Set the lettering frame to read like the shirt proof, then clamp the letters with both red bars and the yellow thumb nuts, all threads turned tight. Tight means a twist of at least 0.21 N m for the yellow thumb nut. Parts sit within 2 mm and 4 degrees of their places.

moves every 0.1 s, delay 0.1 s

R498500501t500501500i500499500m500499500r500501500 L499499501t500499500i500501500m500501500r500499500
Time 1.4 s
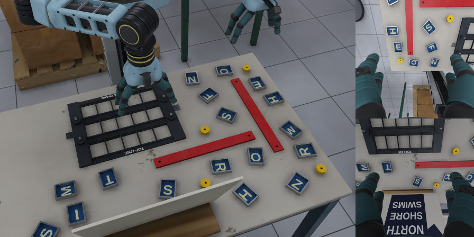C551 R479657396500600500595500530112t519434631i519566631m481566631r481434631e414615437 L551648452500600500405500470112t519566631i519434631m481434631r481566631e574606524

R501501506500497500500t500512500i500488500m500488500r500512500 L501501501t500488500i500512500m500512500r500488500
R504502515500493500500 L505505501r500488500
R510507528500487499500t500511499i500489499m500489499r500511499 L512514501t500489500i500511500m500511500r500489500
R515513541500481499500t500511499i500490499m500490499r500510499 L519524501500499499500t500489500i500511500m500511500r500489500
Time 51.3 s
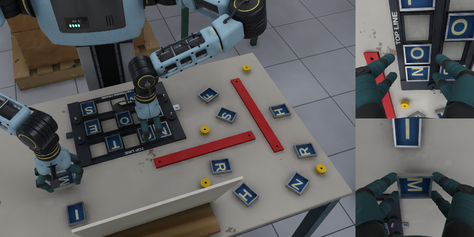C551 R420707371501600500407500464054t519465631i519535631m481535631r481465631e355635409 L478706413500600500474500597065t519541631i519460631m481460631r481541631e545629445

R516492577500455501500r500501500 L576494494500532500500e531503554
R517496581501452501500r500502500 L581497493500534499500e525505552
R517499583501451500500t500503500i500496500m500497500r500503500 L583498492500534499500e519506548
R517500584502450500500t500504500i500494499m500495499r500505499 L584499492500534499500e514507543
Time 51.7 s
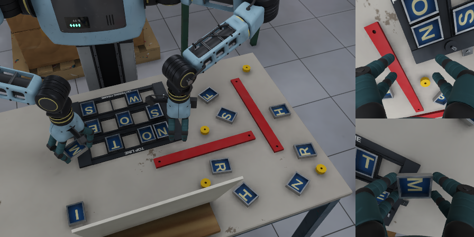C551 R426703395500600498434499425055t519464631i519536631m481536631r481464631e352632410 L503703411499600500508500600066t519541631i519459631m481459631r481541631e556630463

R517502584501450500500 L584499492500534499500
R516503583501451500500i500495499 L584499492500535499500
R515505579501453500500t500502500i500496500m500497500r500503500 L584499492500535498500
R513508570501459500500t500501500i500498500m500499500r500501500 L584500492499535498500
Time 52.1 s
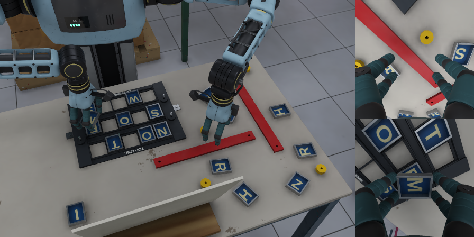C551 R432703423500600499486499401054t519465631i519536631m481536631r481465631e359632408 L531703407498600500547500588066t519541631i519459631m481459631r481541631e560632477

R511511556501467500500 L583501492499534498500
R507511539501478500500 L583501492500534499500
R503507521501488500500t500503500i500495500m500496500r500504500 L583501492500534498500e497498486
Rm500495500r500505500 L581502492500534498500e495495477
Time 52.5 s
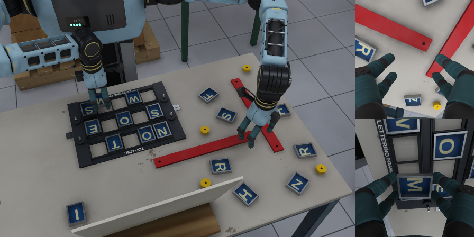C551 R437706443500600499527499404055t519465631i519536631m481536631r481464631e372634406 L559703404499600500578501563066t519541631i519459631m481459631r481541631e561634479

Rt500504500i500494500 L578503492499533498500
Rt500503500i500495500m500496500r500504500 L569506494499529498500
R499499501501500500500t500502500i500496500m500498500r500503500 L556510495499523498500
Rt500501500i500497500r500501500 L537511497499516498500
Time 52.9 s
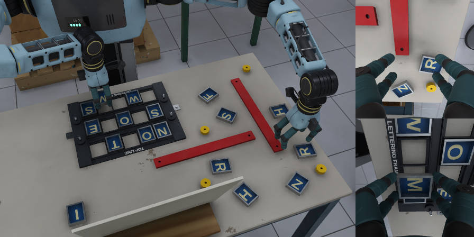C551 R437707445500600499531499405055t519465631i519536631m481536631r481465631e374635406 L586705401498600501596501529066t519541631i519459631m481459631r481541631e559633471

Ri500498500m500499500 L519507498
R499500501
Rt500502499i500496499m500498499r500503499
Rt500503500i500495499m500496500r500504500
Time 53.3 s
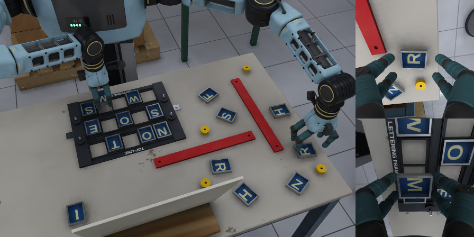C551 R437707445500600500531500405055t519464631i519536632m481536631r481464631e374635406 L596708400499600500599501515066t519541631i519459631m481459631r481541631e556635464

Ri500494499m500495500r500505500
R499501501t500503500i500495499m500496500r500504500 L499501501
R499509501r500503500 L498507500
R499517502t500502500i500497500m500498500 L496515499500501500500
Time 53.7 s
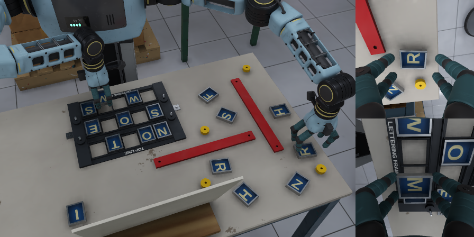C551 R437707445500600500531500405055t519465631i519535631m481536631r481465631e374635406 L596708400500600500599500515066t519541631i519459631m481459631r481541631e556635464

R499520502m500499500r500502500 L496520499
R499518501i500498500 L497522500
R499513501i500497500 L498517500
R499509501i500496499m500497499r500503499 L499511501
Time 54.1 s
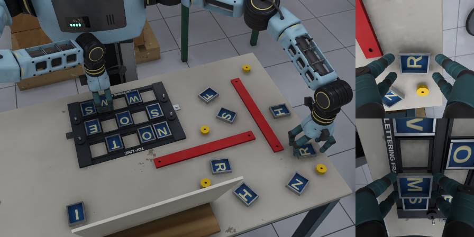C551 R437713445500600500531500405055t519465631i519536631m481536631r481464631e375638406 L595714399500600500599500514066t519541631i519459631m481459631r481541631e556638462

R498506501t500503499i500495499m500496499r500504499 L499505501
R498504501 Lt500495500i500505500m500505500r500496500
Ri500496500m500497500r500503500 L498500501
Rt500502500i500497500m500498500r500502500 L498500501t500495500i500505500r500495500
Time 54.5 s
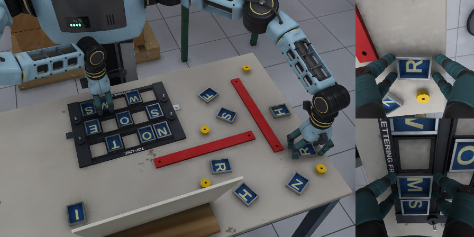C551 R437716445500600500531500405055t519465631i519536631m481536631r481465631e375639406 L595717399500600500599500514064t519540631i519460631m481460631r481541631e555639461

Rt500501500i500499500m500499500r500501500 Lt500497500i500504500m500504500r500496500
R500497501t500499500i500501500m500501500r500499500 Lt500490499i500514498m500515498r500485498
R500492501t500497500i500503500m500503500r500497500 L499498501t500485497i500523495m500523495r500477495
R499486501t500495500i500505500m500505500r500495500e498490499 L499495501i500521496m500520496r500481497
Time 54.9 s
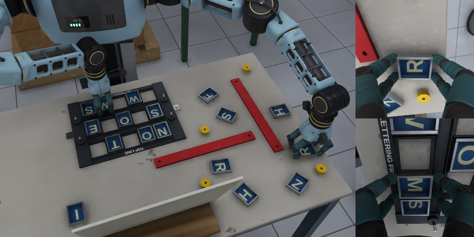C551 R437716445500600500531500405056t519464631i519537631m481537631r481464631e375639406 L595717399500600500599500514054t519535631i519465631m481465631r481536631e555639461

R499480500i500504500m500504500e497486499 L499487501t500491499i500514498m500513498r500488499
R498476499t500497500 L496477502500499500500t500495500i500510499m500509499r500492500
R498477489 L487469504500496500500t500496500i500507499m500506499r500495499
R497481476 L473466505500492500500t500497500i500505500m500504500r500497500
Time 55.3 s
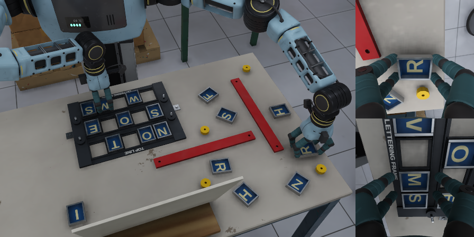C551 R437710445500600500531500405065t519460631i519541631m481541631r481460631e374636406 L595714399500600500599500514053t519535631i519465631m481466631r481535631e556638462

R496485456 L455472508500485500500t500498500i500503500m500502500r500498500
R495488440 L438480511500480500500t500499500i500502500m500501500r500499500
R495492427 L425489513500476500500i500502500r500499500
R494495420 L418494514501474500500t500498500
